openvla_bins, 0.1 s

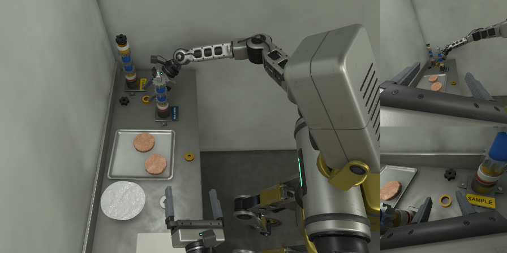R -174 -139 1145, -70 62 35, -43 -75 50, 58. L 4 166 686, -14 -79 60, 91 14 40, 110. Base. Camera 930, 0 -55 -84

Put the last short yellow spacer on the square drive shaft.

126 133 134 128 128 128 134 128 128 128 128 128 128 255 128 128 128
